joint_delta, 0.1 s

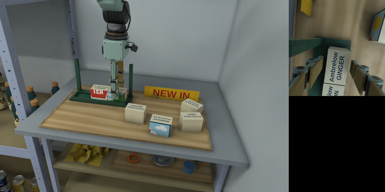R joints 4 52 80 0 48 -94, 946 -65 76, 0 0 -100, -100 0 0, 70. Torso joints 151. Camera 116 -294 520, 87 11 -48, 15 -99 5

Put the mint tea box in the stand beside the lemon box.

R500496500500504500500
